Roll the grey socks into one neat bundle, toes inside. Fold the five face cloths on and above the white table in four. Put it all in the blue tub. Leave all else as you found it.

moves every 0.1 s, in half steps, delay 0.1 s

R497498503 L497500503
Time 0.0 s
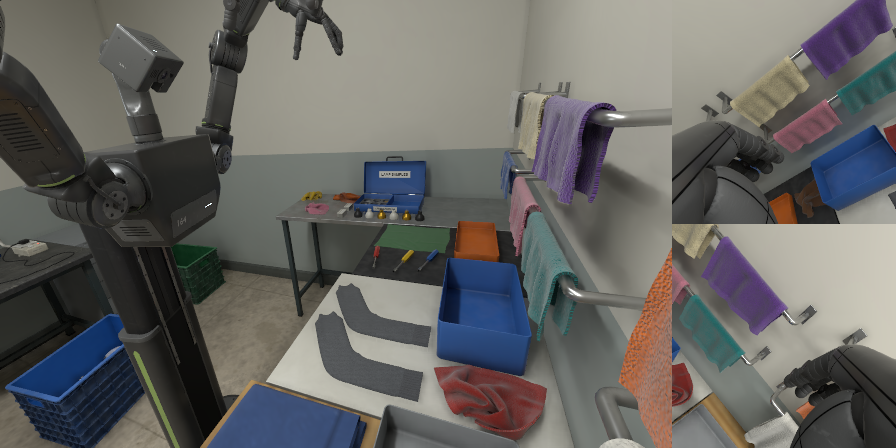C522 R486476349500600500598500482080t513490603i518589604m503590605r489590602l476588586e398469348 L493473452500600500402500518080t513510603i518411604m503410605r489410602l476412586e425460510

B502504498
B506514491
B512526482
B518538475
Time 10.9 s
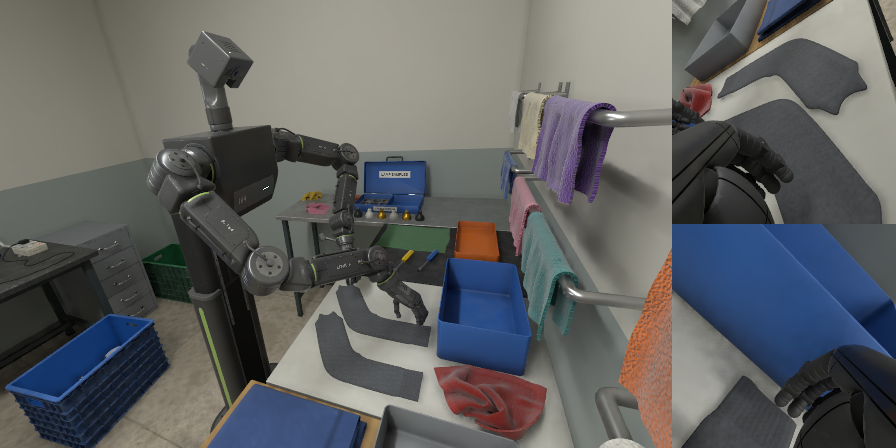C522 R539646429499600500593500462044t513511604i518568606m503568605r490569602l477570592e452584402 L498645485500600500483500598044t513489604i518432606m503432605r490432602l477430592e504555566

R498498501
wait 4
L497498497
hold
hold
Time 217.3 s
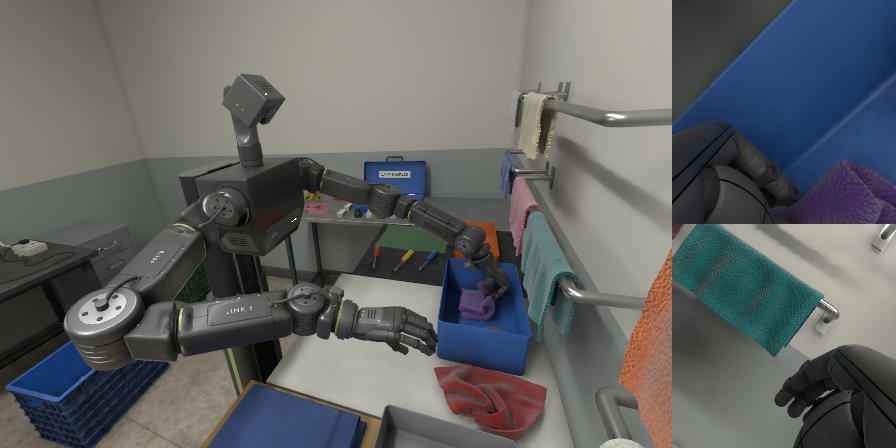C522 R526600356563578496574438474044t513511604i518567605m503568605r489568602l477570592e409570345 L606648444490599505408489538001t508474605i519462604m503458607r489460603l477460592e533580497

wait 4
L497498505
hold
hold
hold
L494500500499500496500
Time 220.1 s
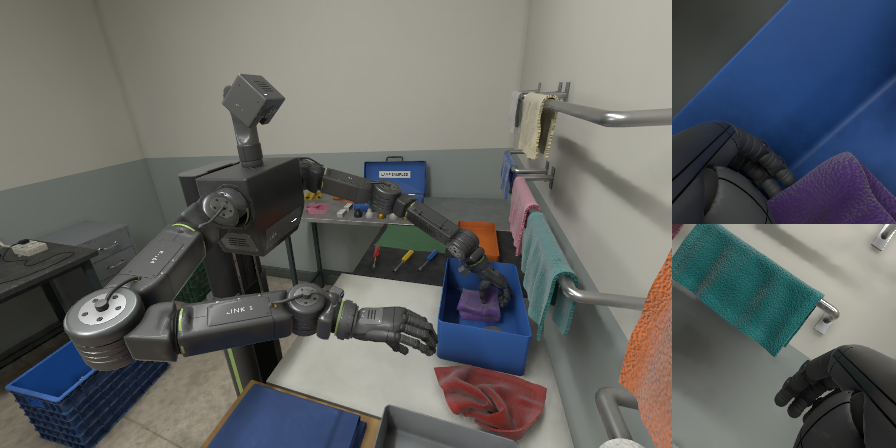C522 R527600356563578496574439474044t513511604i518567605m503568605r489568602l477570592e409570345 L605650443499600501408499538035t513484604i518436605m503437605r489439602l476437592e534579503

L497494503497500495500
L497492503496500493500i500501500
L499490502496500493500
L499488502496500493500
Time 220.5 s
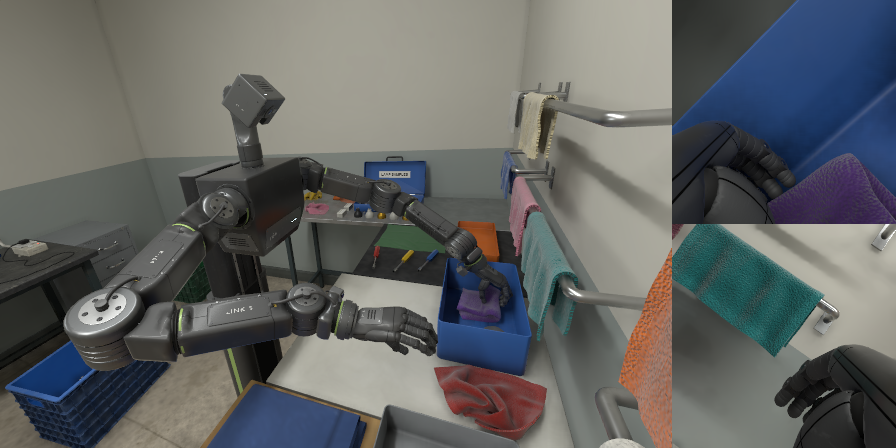C522 R526600355563578496574439474044t513511604i518567605m503568605r489568602l477570592e409570345 L605649443502600499408503538034t513484605i518437605m503437605r489437602l477435592e535579505

L498488501496500493500
L499490502
L499494502499500496500
L499496502
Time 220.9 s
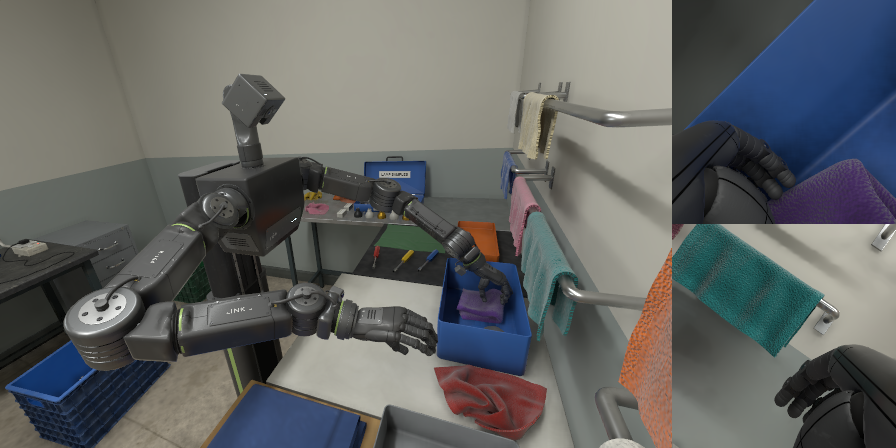C522 R526600356563578496574438474044t513511604i518567605m503568605r489568602l477570592e409570345 L605647443506600498408506538034t513484605i518437605m503437605r489437602l477435592e535579507

hold
hold
hold
R499496502 L495486503t500501500i500499500m500499500r500499500
R499494502 L491470505499500498500t500505500i500495500m500495500r500495500l500495500
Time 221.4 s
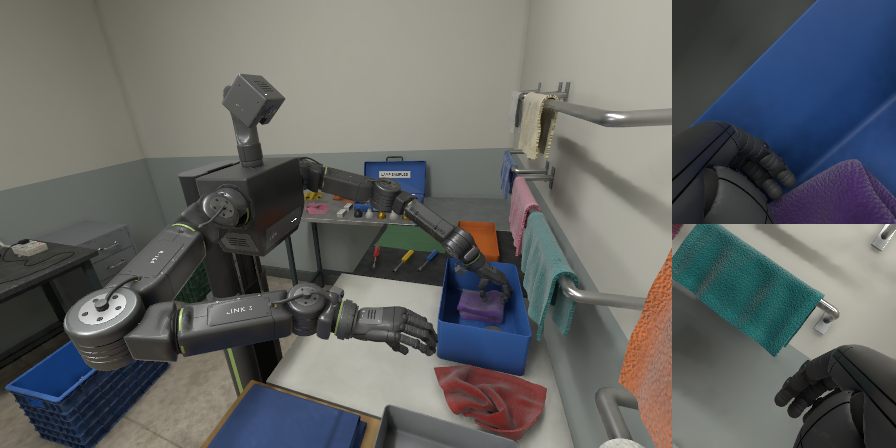C522 R527600356563578496574439474044t513511604i518567605m503568605r489568602l477570592e409570345 L605647443507600498408507538034t513484605i518437605m503437605r489437602l477435592e536578508

R501490504 L485450504499500496500
R503486503 L481434505497500495500
R505480505 L472420503494500493500e513456548
R507476504 L465410501494500491500
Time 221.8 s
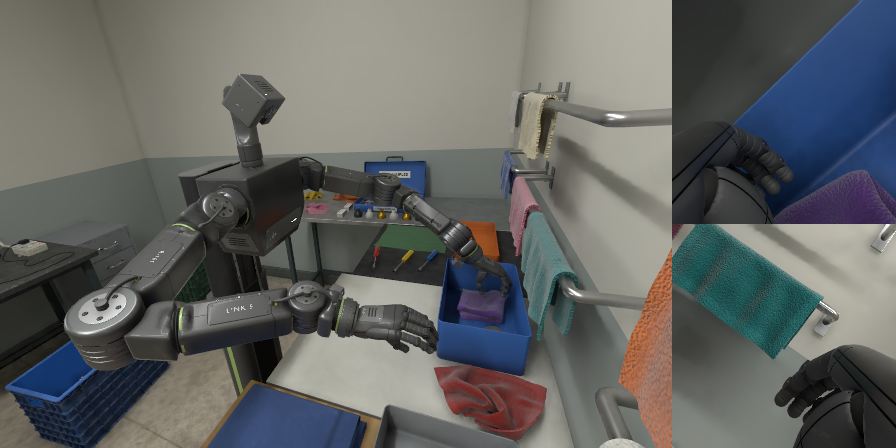C522 R527598356563578496574439474044t513511604i518567605m503568605r489568602l477570592e409570345 L603639443509600497408509538043t513489605i518433605m503433605r489432602l477430592e537575512

R509472504 L456408499491500490500
R511468503500502500500 L449408497489502490500
R513464503 L444410492487502489500
R516462504 L443410488487502489500
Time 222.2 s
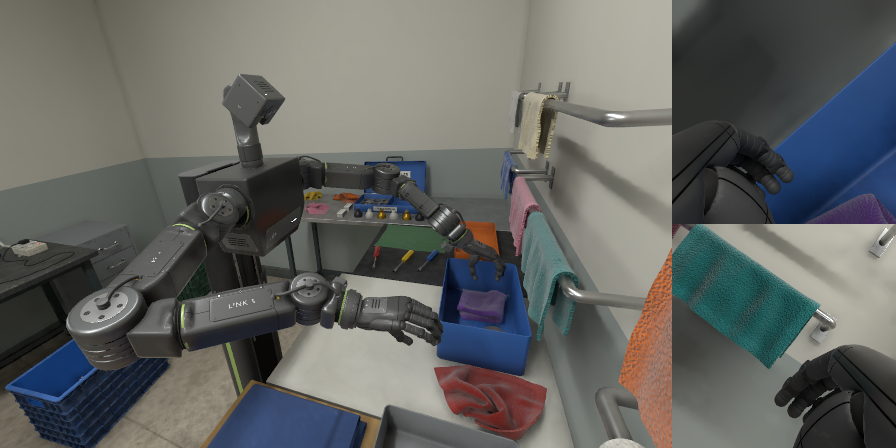C522 R529594356563578496574439473044t513511604i518567605m503568605r489568602l477570592e410569345 L597625442514599492409517538044t513489605i518433605m503432605r489432602l477430592e538568521

R516460504499502498500 L444412484487502489500
R518458504 L449412479489502489500e501470518
R518458504500502500500 L451412472488502487500e502468508
R520456505 L454414467488502487500
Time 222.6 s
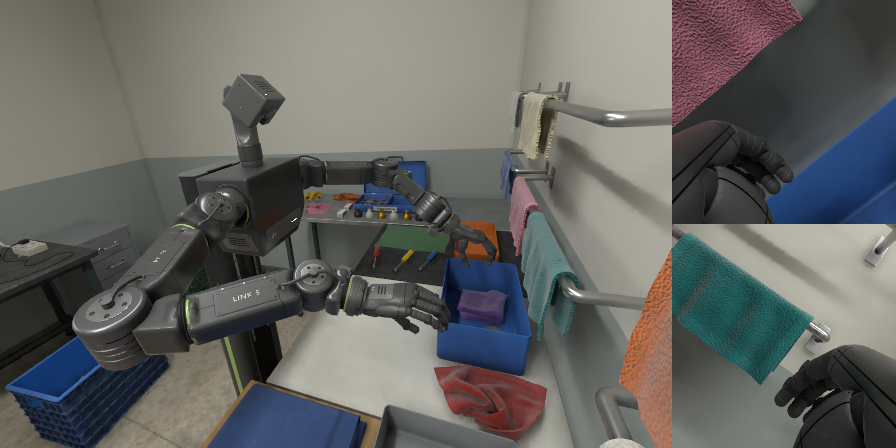C522 R532588356563577496574438473044t513511604i518567605m503568605r489568602l477570592e413569344 L588611439521597485411525537044t513489605i518433605m503432605r489432602l477430592e538564527

R521456507 L455416462488502487500
R521454509 L455418456488502487500
R523454508502500499500 L454420452488502487500
R523452508 L455420450488502487500
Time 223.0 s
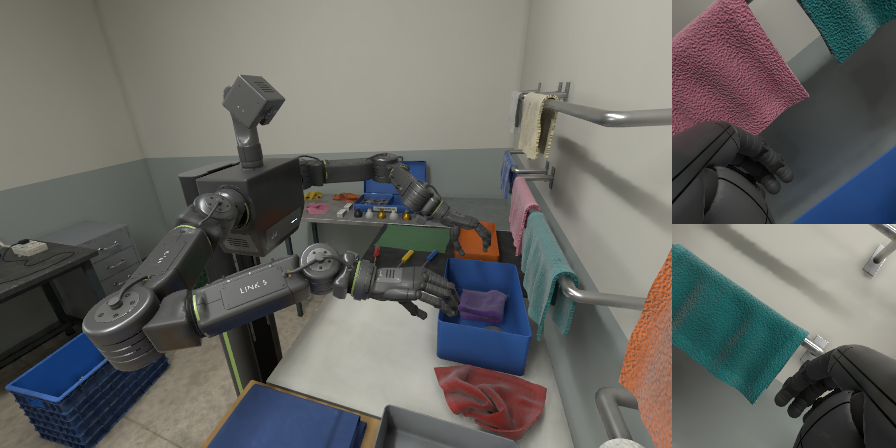C522 R535581357563578496574439472044t513511604i518567605m503568605r489568602l477570592e417570344 L582597432528594479413534536044t513489605i518433605m503432605r489432602l477430592e539560526

R525450508 L456420445488502487500e504474462
R527450507 L458420445488502487500
R529450507501502502500 L460420444488504487500
R529450507 L465420445488504485500
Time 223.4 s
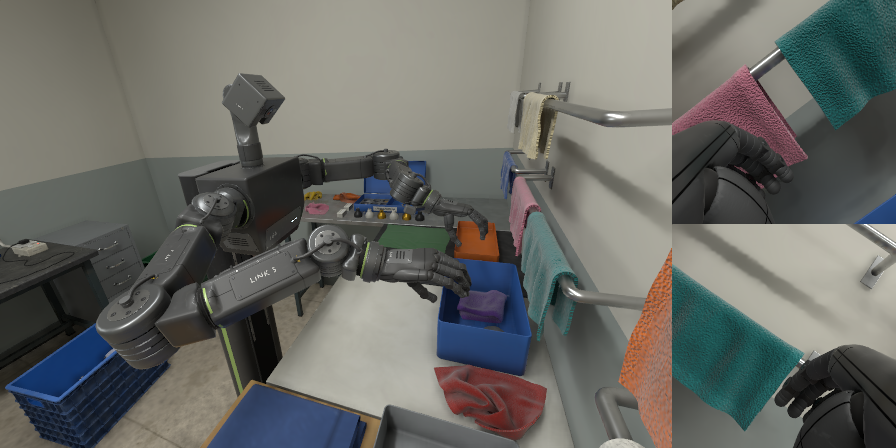C522 R540573357563578496574439472044t513511604i518567605m503568605r489568602l477570592e423569344 L575584423535590472417543534044t513489605i518433605m503432605r489432602l477430592e539556521

R531444508 L468418444488502487500e498466453
R533442508502500499500e555488504 L474412443489502489500
R537436507 L482404441491502488500
R539430506 L492400438491504490500
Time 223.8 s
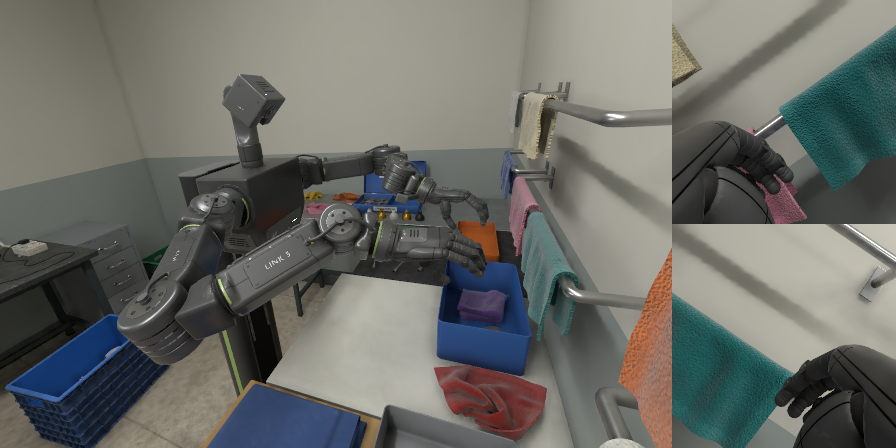C522 R545565358562579497574440471044t513511604i518567605m503568605r489568602l477570592e431568344 L571571413540585466420551533044t513489605i518433605m503432605r489432602l477430592e539551513

R544430503 L499402436491504490500
R548436502499502498500 L510408435489504490500
R554448500 L519428441491502490500
R557462497501502498500 L527448447491502490500
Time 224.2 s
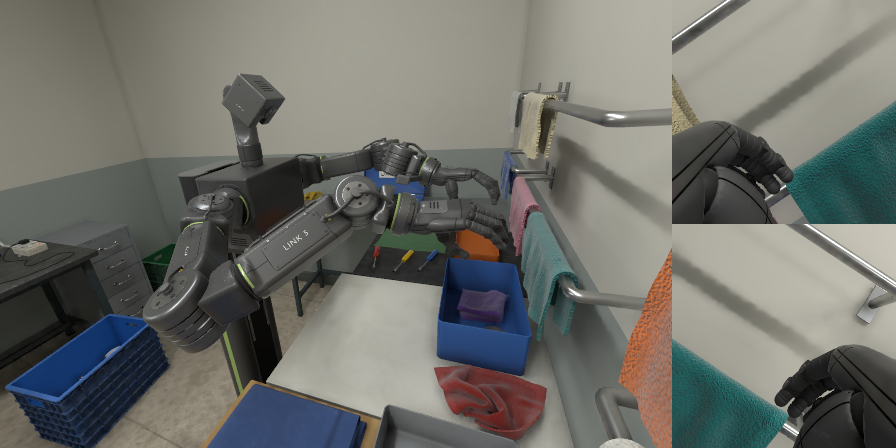C522 R552555358562578497574440470044t513511604i518567605m503568605r489568602l477570592e440565345 L571556402544581462424556532044t513489605i518432605m503432605r489432602l477430592e537544504

R564478491 L539470452
R567490488 L551488457
R563500487 L553500465e487502458
R553504488 L549506474
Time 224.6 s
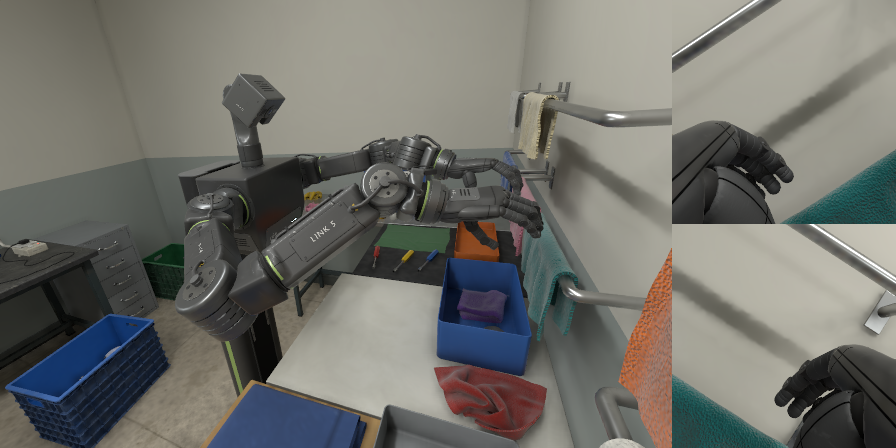C522 R563551356562578497574440469044t513511604i518567605m503568605r489568602l477570592e451564348 L578551394546579459426560531044t513489605i518432605m503432605r489432602l477430592e535543495

R533504493 L532504487
L515502496
hold
R499498502
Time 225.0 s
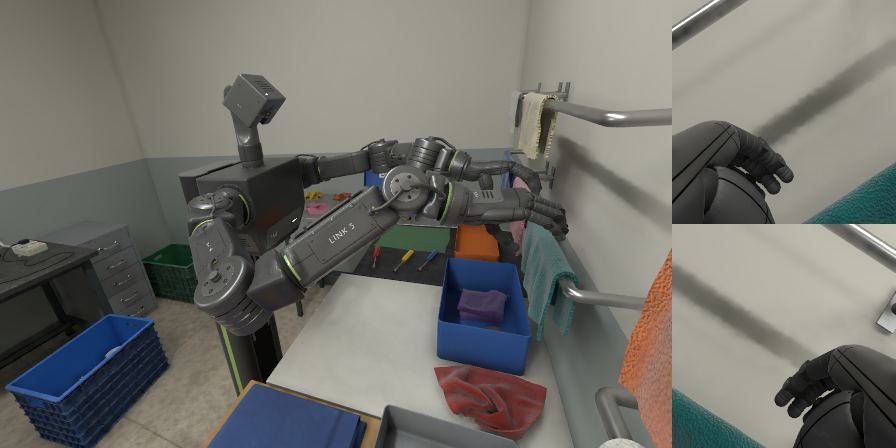C522 R569552354563578497574440469044t513511604i518567605m503568605r489568602l477570592e456564351 L583552391547578459426560531044t513489605i518432605m503432605r489432602l477430592e534543491

hold
hold
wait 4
R501502502 L502502501
R504506501 L504506501
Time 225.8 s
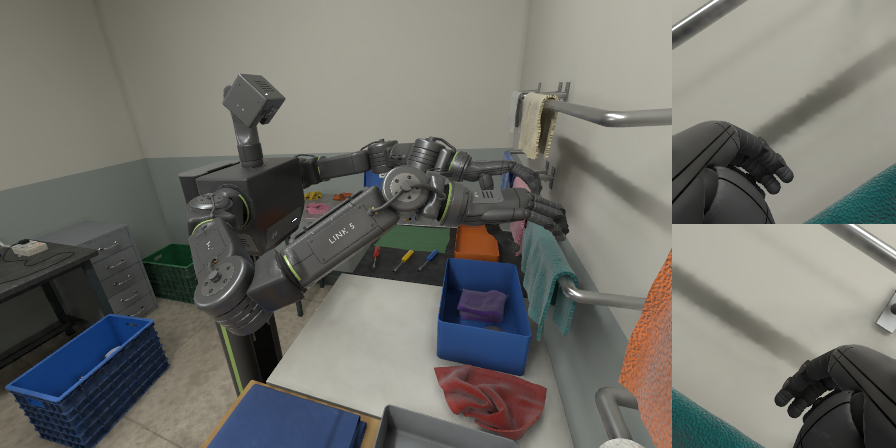C522 R569552354563578497573440469044t513511604i518567605m503568605r489568602l477570592e456564351 L584552391547578459426560530044t513489605i518432605m503432605r489432602l477430592e534543491

R510512499 L508514500
R512516499 L512518499
R514520498 L514520496
R514520498 L515520496
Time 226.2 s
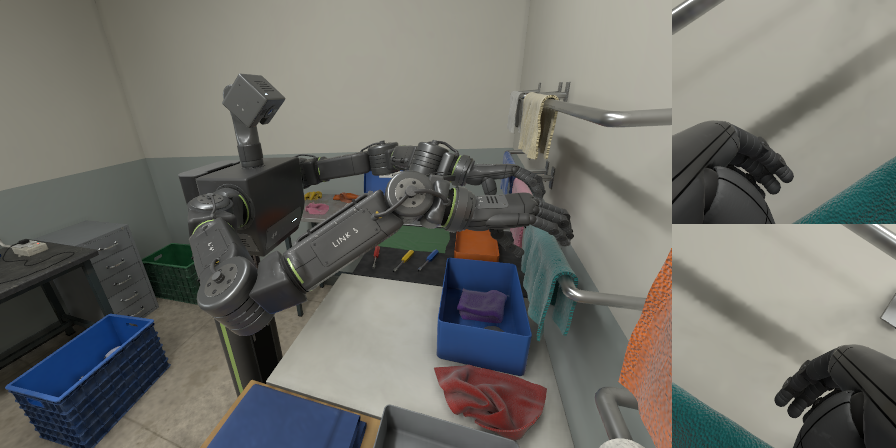C522 R570554354563578497573440469044t513511604i518567605m503568605r489568602l477570592e457564351 L585554390547578459426560530044t513489605i518432605m503432605r489432602l477430592e534545490

R515520496 L514522496
R515520496 L516522498
R515522496 L516520498
R515522496 L516520498
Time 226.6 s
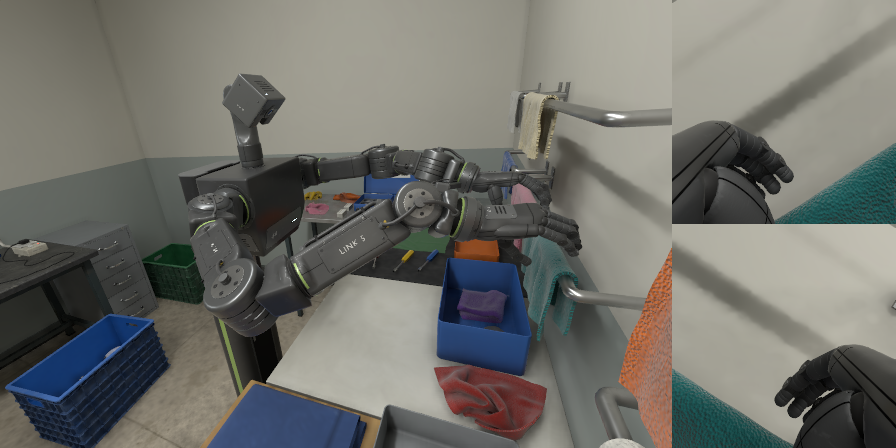C522 R573558352563578497574440469044t513511604i518567605m503568605r489568602l477570592e458566352 L588558389547578459426560530044t513489605i518432605m503432605r489432602l477430592e534547489

R516520498e512500507 L514522496
R514520496 L514522496
R512516499 L512518497
R508514498 L510512499
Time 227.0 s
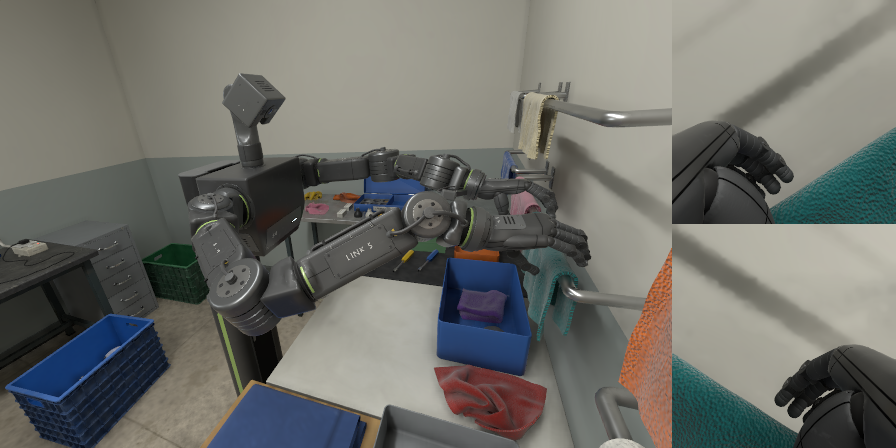C522 R576562352563578497574440469044t513511604i518567605m503568605r489568602l477570592e460566353 L591562388547578459426560530044t513489605i518432605m503432605r489432602l477430592e533549487

R504508501
hold
L499500504
hold
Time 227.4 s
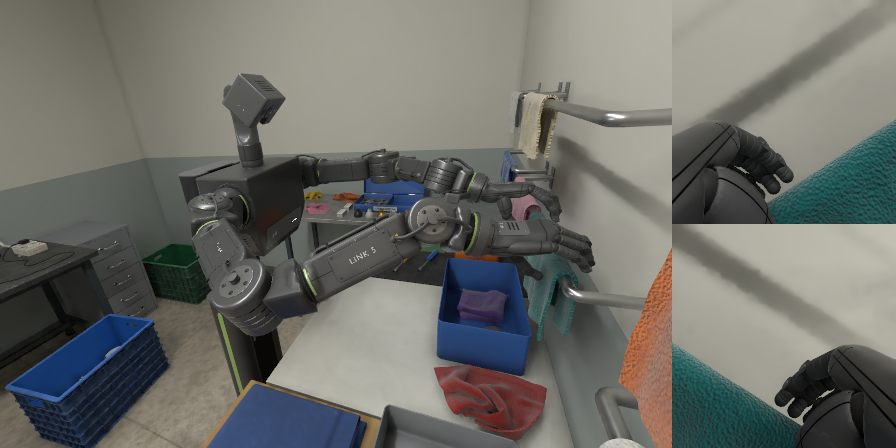C522 R577563351563578497573439469044t513511604i518567605m503568605r489568602l477570592e460567354 L592563387547578459426560530044t513489605i518432605m503432605r489432602l477430592e533550486

hold
Rt500505500i500495500m500495500r500495500l500495500 Lt500494500i500505500m500505500r500505500l500504500
hold
Rt500505500i500495500m500495500r500495500l500495500 Lt500494500i500505500m500505500r500505500l500504500
Rt500504500i500496500m500495500r500495500l500495500 Lt500495500i500505500m500505500r500505500l500504500
Rt500504500i500496500m500495500r500495500l500495500 Lt500496500i500505500m500505500r500505500l500504500
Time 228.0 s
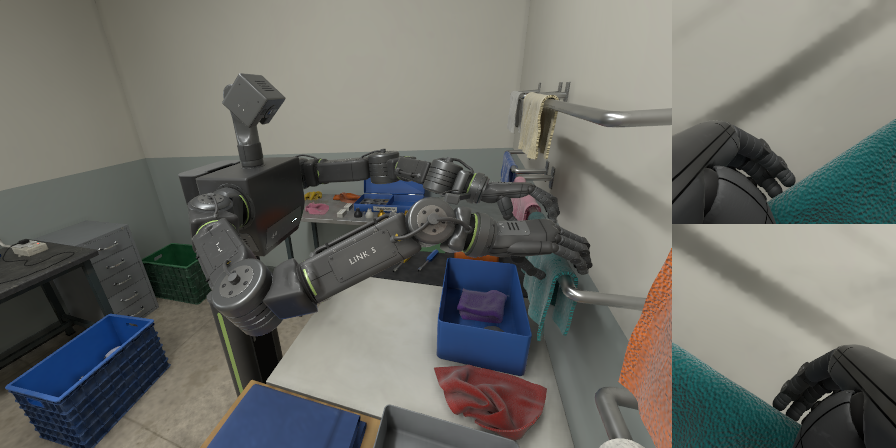C522 R577563351563578497573440469035t513515605i518563605m503563605r489564602l477565592e461567354 L592563387547578459426560530034t513484605i518437605m503437605r489437602l477434592e533550486

Rt500504500i500496500m500495500r500495500l500495500 Lt500496500i500505500m500505500r500505500l500504500
Rt500504500i500496500m500495500r500495500l500495500 Lt500495500i500505500m500505500r500505500l500504500
Rt500504500i500496500m500495500r500495500l500495500 Lt500495500i500505500m500505500r500505500l500504500
Rt500505500i500496500m500495500r500494500l500495500 Lt499495500i500506500m500506500r500505500l500505500
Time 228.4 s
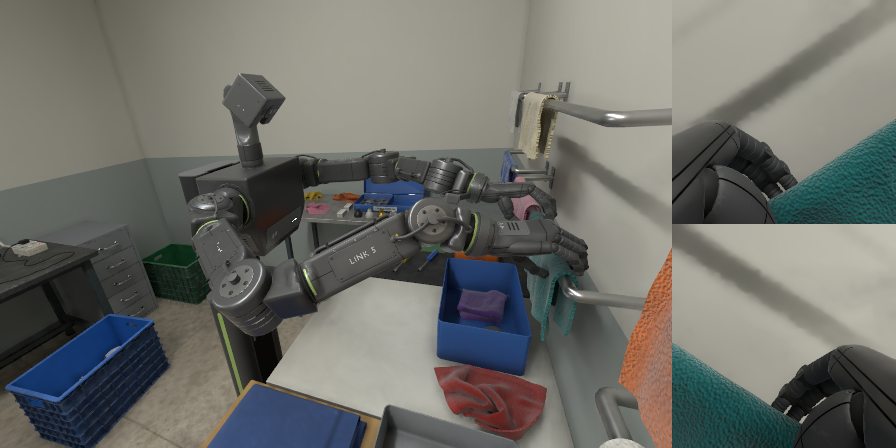C522 R577563351563578497573440469026t513520605i518558605m503558605r489558602l477559592e461567354 L592563387547578459426560530024t513479605i518442606m503443606r489442602l477439592e533550486

Rt500505500i500495500m500494500r500494500l500495500 L497500503t499495500i500507500m500506500r500505500l500505500
Rt500505500i500495500m500493499r500493499l500495500 Lt500493499i500508499m500507499r500506500l500505500
Rt500505500i500494500m500493499r501492499l500494500 Lt500492499i500504499m500508499r500506499l500506500
Rt500507500i500493500m500497499r501497499l500494500 Lt500493498i499507498m500504498r500510499l500508500
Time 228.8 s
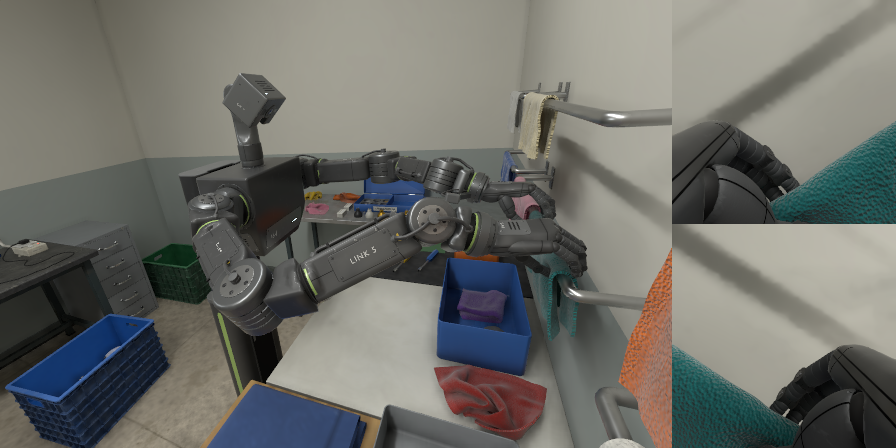C522 R577563351563578497573439470019t513523605i518555606m503555607r489555603l476554592e461567354 L592563387547578459426560530019t513477606i518445607m503445607r489445603l477444592e533550486

Rt500503499i500492499l501493499 Lt501488497i499509498m501505498r501504499l500508500
Rt500506498i499495498m500495498r501496498l501497499 Lt501483495i499512497m501507497r501505498l501505499
Rt500512497i499492498m500493498l501496499 Lt501482495r501506498l501505499
Rt501517496i499490497m501492498 Lr501505498
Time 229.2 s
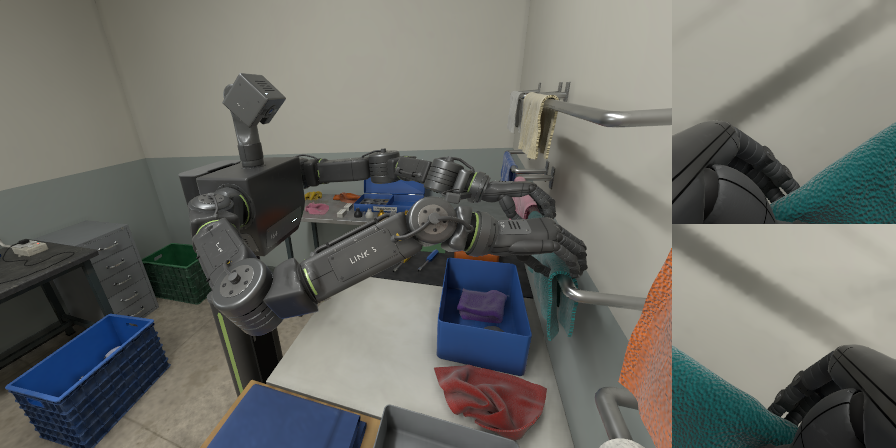C522 R577563351563578497573439470019t513522605i518554607m503554607r489555603l476552593e461567354 L592563387547578459427560531018t513477605i518446606m503446607r489446603l476448593e533550486

Rt501518495i499489497m501492497l501497499
hold
Lr500504498
Rr500496499l500497499
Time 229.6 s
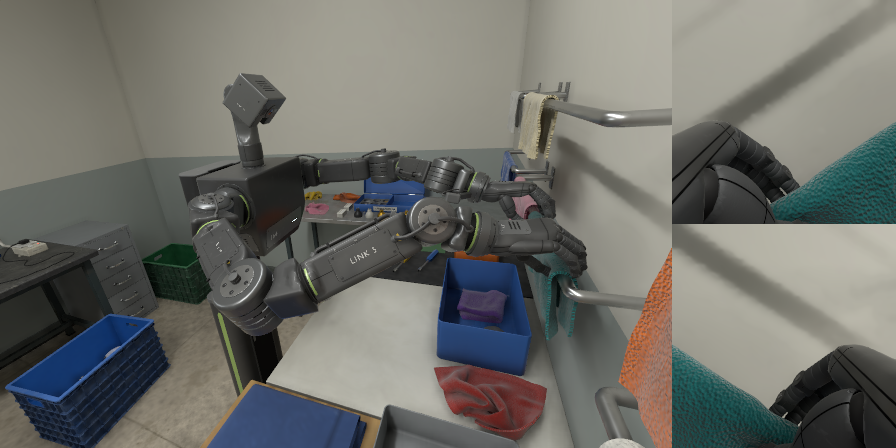C522 R577563351563578497574439470017t513524605i517554606m503554607r490555603l477553592e461567354 L592563387547578459427560531018t513477605i518446606m504447607r489446603l476448593e533550486

Rl500498499
Lr501503499
hold
Rl501498500
Lr500503499
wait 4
Rt502521493i500486495m500490496 Lt502478493i499514496m500508497r500504499
Rt502522492r500495498 L495502503t502477492
R495498503t502523492 L493500504i500514495
hold
hold
R493496506r501496499
L491498506
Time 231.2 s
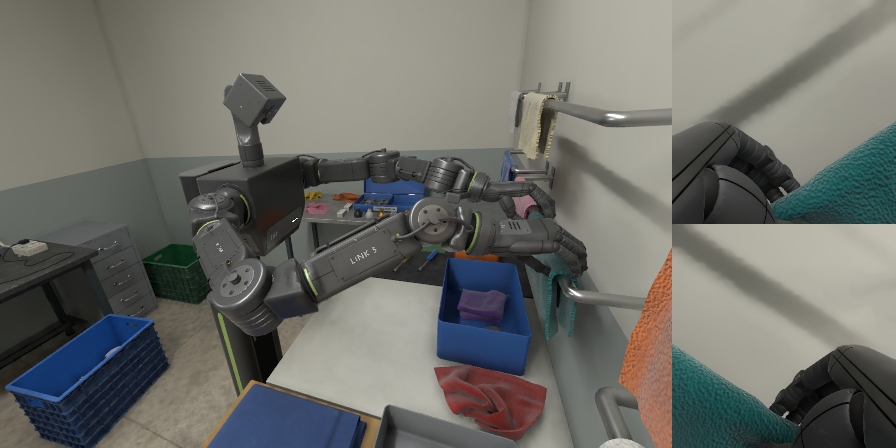C522 R577563351563578497574439470017t513524605i518554606m503554607r489555603l477553592e460567354 L592563387547578459426560531018t513477605i518446606m503447607r489446603l476447593e533550486

R493494506
R491492506 L491496506
R491492506500500500500 L489494507
hold
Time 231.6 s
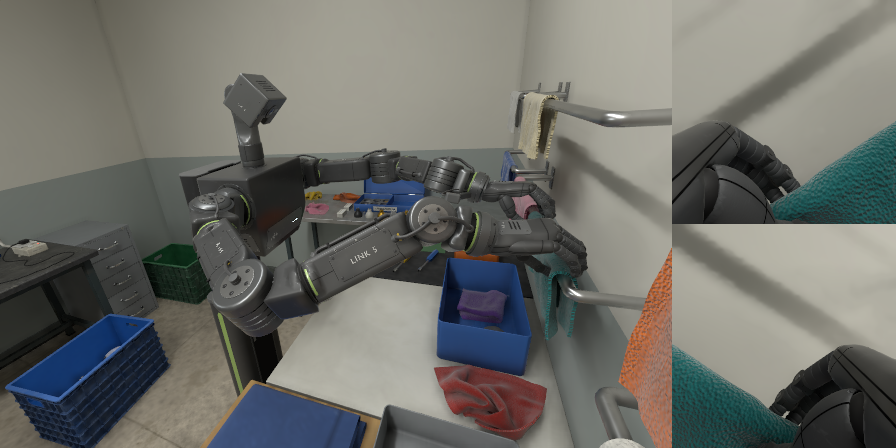C522 R577563351563578497574440470017t513524605i518554606m503554607r489555603l477553592e460567353 L592563387547578459426560531018t513477605i519446606m503446607r489446603l476447593e533549486

R489490507
L488492508
R488488508
R488486508 L486490508
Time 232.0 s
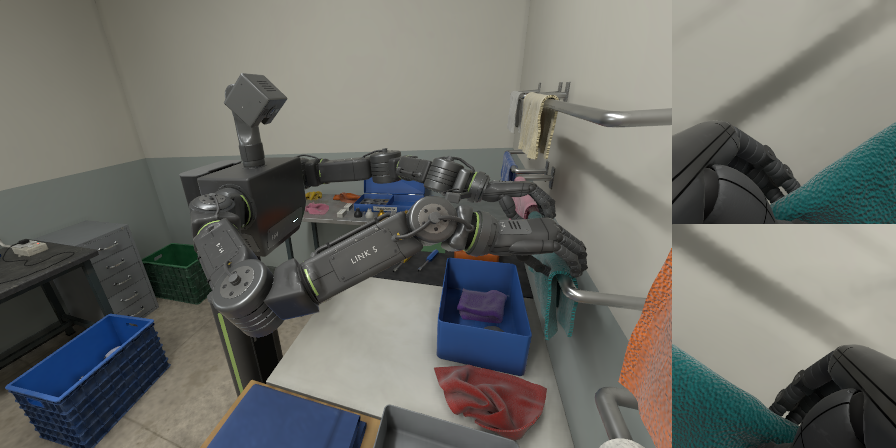C522 R577563351562578497574440470017t513524605i518554606m503554607r489555603l477553592e460567353 L592562387547578459426560531018t512477605i519446606m503446607r489446603l476447593e533549487

R488486508 L486490508
R488486508 L488490508
R489490507 L491494506l501504499
R499500502t501516494r500497499l500499500 L501502502t501488495i499509497r501503499
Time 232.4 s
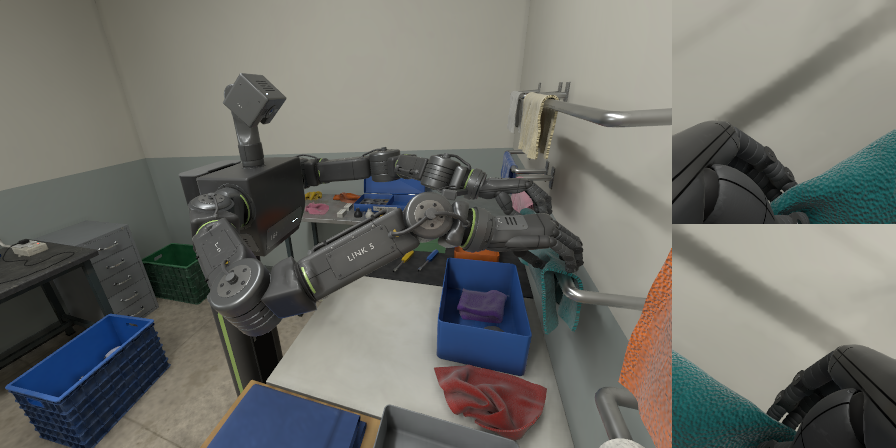C522 R575561352563578497574439470008t513530604i518549605m503552606r490553602l477552592e460566353 L590560388547578459427561531004t514466603i518451605m503448606r489448602l477452592e533549487

L504504501
R502502499
R499500502r500499500l499499500 L499502504
R497498503 L499500502m500505498
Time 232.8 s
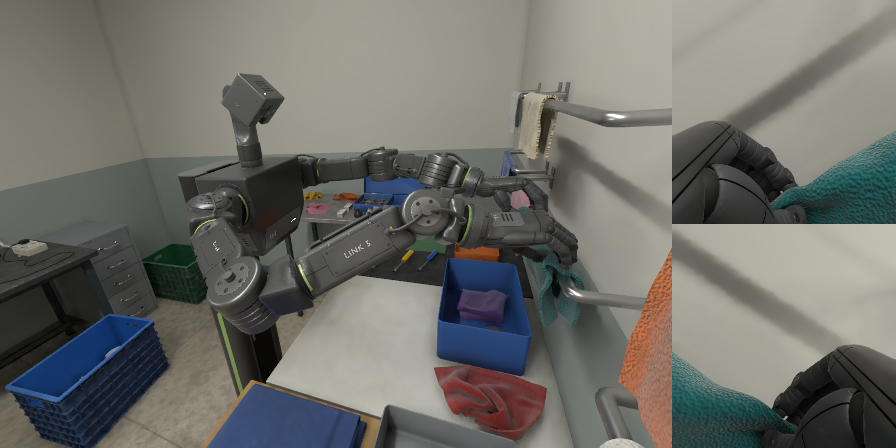C522 R575560352563578497573439470002t513534603i518548605m503550605r490551602l478551592e460566353 L590560388547578459426560531002t514466602i518451605m503450605r490450602l477453592e533549487

R497498503 L499498502
R495496503r500499500l500499500 L497496505
R495494503l500498500 Li499509497
R493492504 L495494505
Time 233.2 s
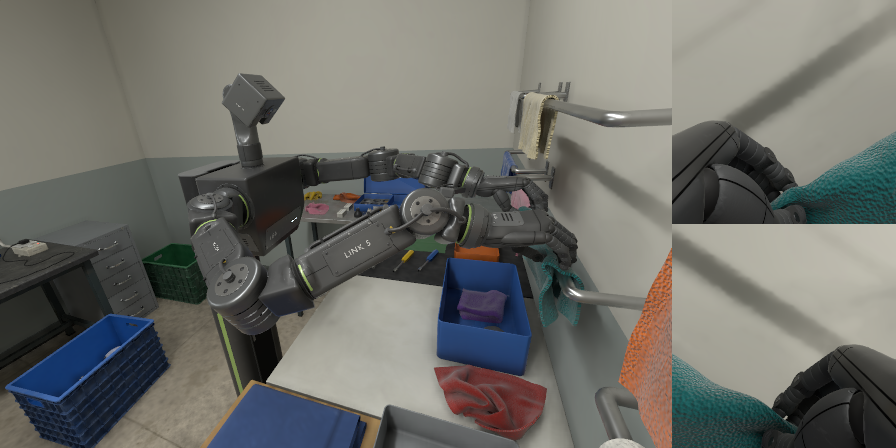C522 R575560352563578497574440470002t513534603i518548605m503550605r490551602l477550592e460566353 L590560388547578459426560531002t514466602i518451605m503450605r490450602l477453592e533548487

R493492506r500498500 L493494506
R493492506l500499500 L493492506t501488495
R493492506l500499500 L493492506
Rr500498499
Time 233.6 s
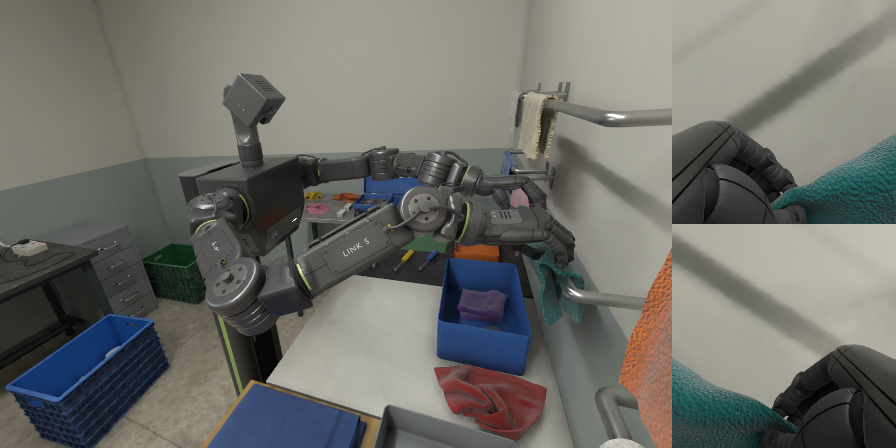C522 R574559352563578497574440470001t513534603i518548605m503548605r490549602l477548592e459566353 L589559389547578459426560530002t513466603i518451605m503451605r490450602l477453592e533548488

Rl500499500
Rl500499500
hold
Rl500499500
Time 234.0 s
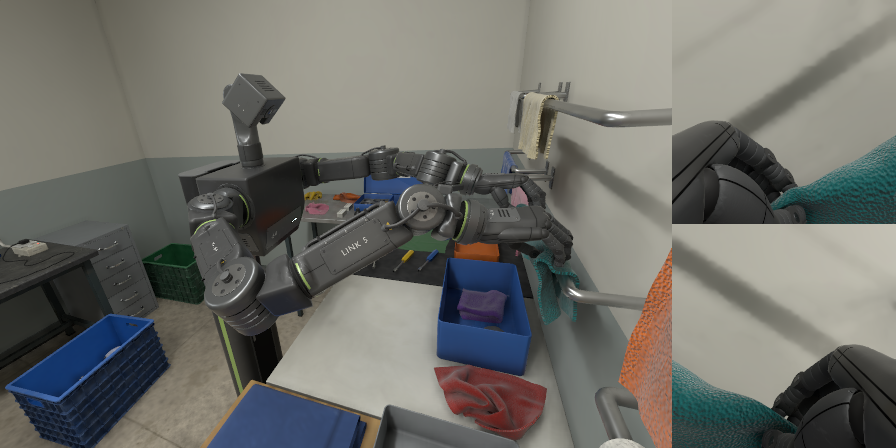C522 R574559352563578497574440469001t513534603i518548605m503548605r490547601l477547592e459565352 L589559389547578459426560530002t513466603i518451605m503451605r490450602l477453592e533548488

hold
Rl500499500
hold
R497494503l500499500 L497494505
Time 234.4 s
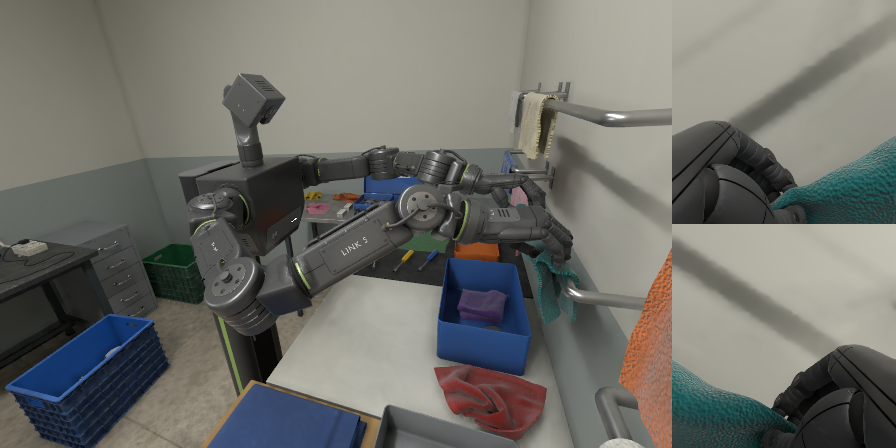C522 R574559352563578497574440469001t513534603i518548605m503548605r490547601l477546592e459565352 L589558389547578459426560530002t513466603i518451605m503451605r490450602l477453592e533548488

R493488504 L493488506
R487478506l500499500 L488478508
R482468509i499491497 L482468511e500482506
R474460511 L475460515e500472508
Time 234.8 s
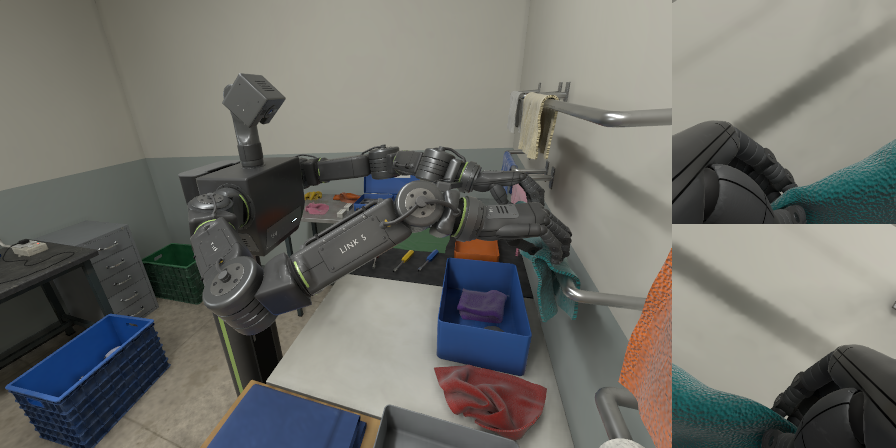C522 R573557352563578497574440469001t513534603i518548605m503548605r490547601l477545592e458565352 L588557389547578459426560530002t513466603i518451605m503451605r490450602l477453592e534547488

R467454515 L470454518
R461454517t501513495l500499500 L462456521
R458458520m500496499 L459458524
R454464523501500502500 L455464525
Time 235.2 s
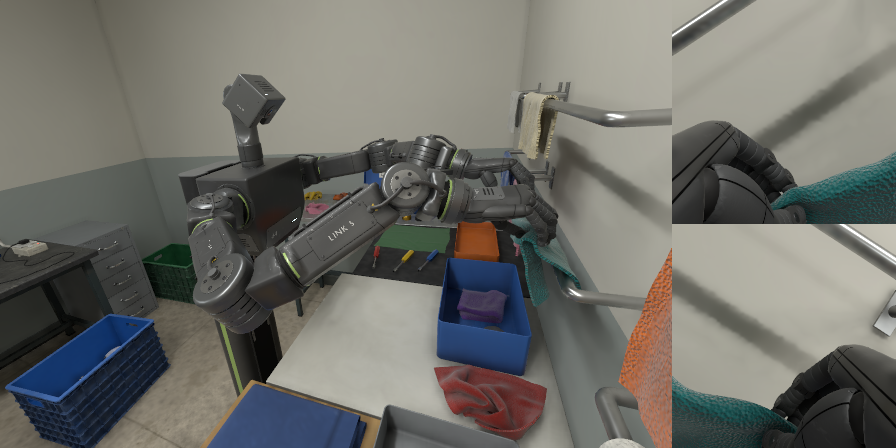C522 R568550354563578497574439470001t513534603i517548605m503548605r490547601l477544592e456563351 L583550391547578459426560530002t513466603i518451605m503451605r490450601l477453592e534543491

R451468526 L451468528501500502500
R448472529i500490497m501495498 L448472529
R444474532501500502500 L444476532
R443482534501500504500t501514494 L443482534501500504500e503484528
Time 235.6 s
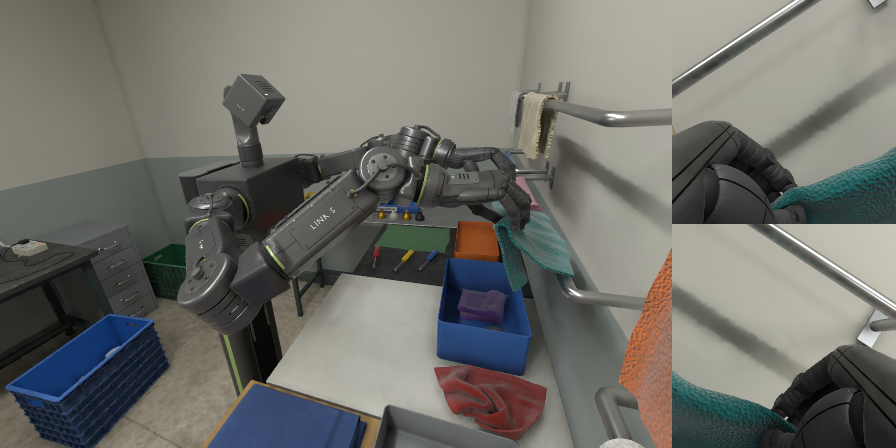C522 R560545358562578497574440469001t513534603i518548605m503547605r490547601l477544592e452561349 L575545395546578459426560530002t513466603i518451605m503451605r490450601l477453592e535540495

R444490538l500499500 L441490536e504486530
R445504542502500506500 L445502542502500506500e505486534
R447516548502500508500 L447518548504500507500e503476541
R448530553504500507500 L451532555504500507500e499464552
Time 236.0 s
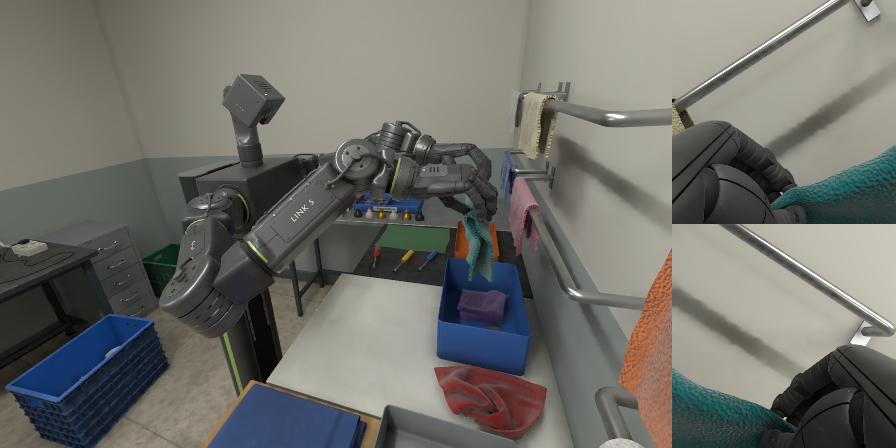C522 R551544363561580497575442469001t513533603i518547605m504547605r490547601l477543592e447560347 L566544401545579459425558531002t513466603i518451605m503451605r490450601l477453592e535538500

R452542561505498509500t501515494 L452542561505500509500i499509497e495454557
R455550564m500495498 L455550564505500509500e493456558
R459556563503498510500 L457556563505500509500e490458555
R463560562503500510500e487512499 L463562562505500509500e489462551
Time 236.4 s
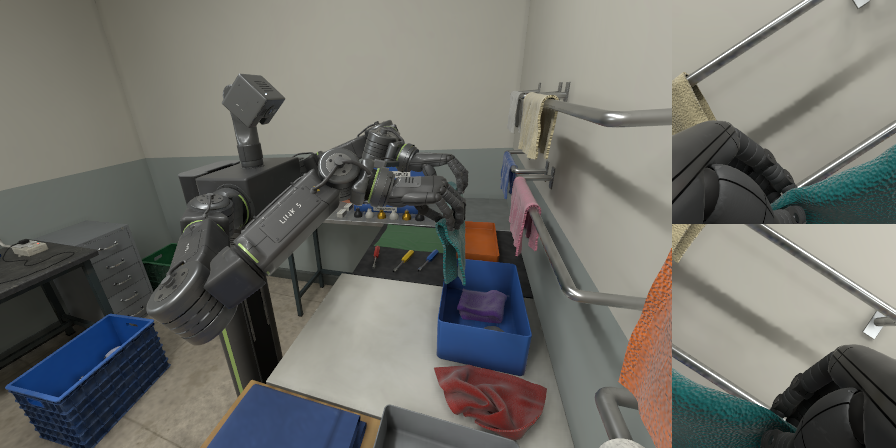C522 R544551373557582499577445468001t513533603i518547605m504547605r490547601l477543592e442562346 L559551410542582461423555532002t513466603i517452605m503451605r490450601l477453592e535531509

R466564559503500510500i499490496 L466566559505500509500m501505498e487460543
R470570558505500509500 L470570558505500509500i500509497e490472540
R472578557504500507500 L472578559505500509500e497494536
R474584557504500507500 L474584557505500509500e507520533
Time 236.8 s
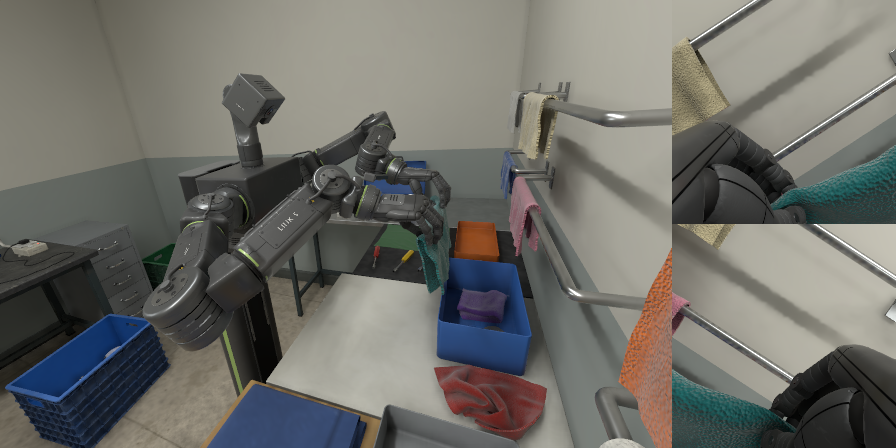C522 R538562382553585501580450467001t514533603i519547605m503547605r490547601l477543592e441564345 L553562419538584462420551533002t513466603i517452605m504451605r490450601l477453592e533525517

R478590556502500508500 L478590556503500510500t501487495e511534532
R479592553503500510500 L479592553503500510500e514542529
R482592550503498510500 L482594550504500507500i499509497e514542527
R483590546504498507500 L483590546504500507500
